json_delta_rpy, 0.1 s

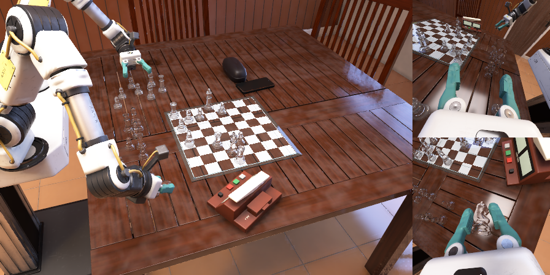R 384 -377 851, 56 42 -71, 59 -81 -1, 27. L 412 151 881, 14 -96 -24, -99 -16 5, 72. Camera 318 -922 1449, 24 73 -64, 95 -31 0

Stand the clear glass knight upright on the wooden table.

{"right": {"position": {"x": -11.7, "y": -2.5, "z": -12.4}, "rotation": {"roll": -1.8, "pitch": 2.0, "yaw": 1.8}, "grip": 0.00}}
